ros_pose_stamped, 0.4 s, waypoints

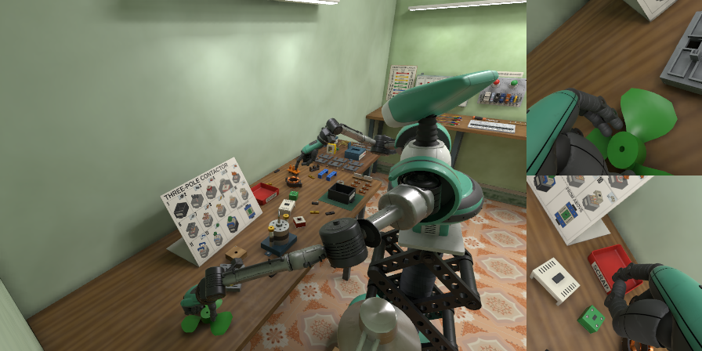R 492 -168 999, 0 -1 -100, 94 34 0, 0, tips 33 78 94, 29 110 121, 5 40 64, -10 37 58, -22 37 55. L 561 589 827, -5 -3 -100, -99 16 5, 47, tips 15 -15 125, 24 -78 126, 6 -77 125, -10 -41 63, -22 -40 57. Base. Camera 112 1028 1578, 42 -79 -44, -89 -45 -4
right_pose: {position: {x: 0.4924, y: -0.1677, z: 0.9992}, orientation: {x: 0.573, y: 0.819, z: -0.004, w: 0.003}}
right_gripper: {position: 0.0000}
right_thumb: {thumb_x: 0.0332, thumb_y: 0.0782, thumb_z: 0.0943}
right_index: {index_x: 0.0292, index_y: 0.1101, index_z: 0.1214}
right_middle: {middle_x: 0.0054, middle_y: 0.0400, middle_z: 0.0641}
right_ring: {ring_x: -0.0098, ring_y: 0.0374, ring_z: 0.0583}
right_little: {little_x: -0.0221, little_y: 0.0372, little_z: 0.0546}
left_pose: {position: {x: 0.5610, y: 0.5891, z: 0.8272}, orientation: {x: 0.647, y: -0.762, z: -0.007, w: 0.029}}
left_gripper: {position: 0.0470}
left_thumb: {thumb_x: 0.0148, thumb_y: -0.0155, thumb_z: 0.1246}
left_index: {index_x: 0.0241, index_y: -0.0776, index_z: 0.1256}
left_middle: {middle_x: 0.0060, middle_y: -0.0774, middle_z: 0.1252}
left_ring: {ring_x: -0.0096, ring_y: -0.0412, ring_z: 0.0632}
left_little: {little_x: -0.0220, little_y: -0.0401, little_z: 0.0567}
base: {forward: 0.0000, left: 0.0000, turn_left: 0.000}

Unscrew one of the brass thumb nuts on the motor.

right_thumb: {thumb_x: 0.0331, thumb_y: 0.0783, thumb_z: 0.0941}
right_index: {index_x: 0.0292, index_y: 0.1103, index_z: 0.1213}
right_middle: {middle_x: 0.0053, middle_y: 0.0400, middle_z: 0.0643}
right_ring: {ring_x: -0.0098, ring_y: 0.0372, ring_z: 0.0582}
right_little: {little_x: -0.0220, little_y: 0.0372, little_z: 0.0545}
left_pose: {position: {x: 0.5585, y: 0.5735, z: 0.8795}, orientation: {x: 0.608, y: -0.793, z: -0.008, w: 0.026}}
left_gripper: {position: 0.0469}
left_thumb: {thumb_x: 0.0146, thumb_y: -0.0159, thumb_z: 0.1246}
left_index: {index_x: 0.0241, index_y: -0.0778, index_z: 0.1256}
left_middle: {middle_x: 0.0060, middle_y: -0.0775, middle_z: 0.1252}
left_ring: {ring_x: -0.0096, ring_y: -0.0412, ring_z: 0.0651}
left_little: {little_x: -0.0208, little_y: -0.0398, little_z: 0.0587}
base: {forward: 0.0000, left: -0.0001, turn_left: 0.000}
